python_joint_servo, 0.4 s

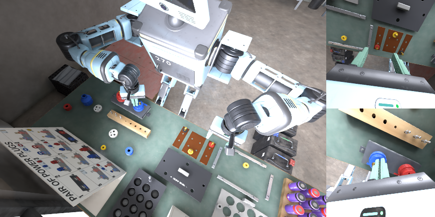R joints 116 27 -93 124 89 -87 60, 360 -69 78, 0 0 -100, 60 -80 0, 3. L joints 124 78 -84 126 -79 100 -130, 377 360 174, -1 -1 -100, 1 -100 1, 68. Torso joints 418. Base. Camera 686 270 754, -47 -25 -85, -51 86 3
right.servo_j([2.027, 0.473, -1.631, 2.172, 1.553, -1.518, 1.049])
right.gripper.move(0.003)
left.servo_j([2.173, 1.355, -1.469, 2.193, -1.380, 1.753, -2.277])
left.gripper.move(0.068)
torso.move(0.418)
base.move(0.000, 0.000, 0.000)

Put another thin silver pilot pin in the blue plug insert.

right.gripper.move(0.018)
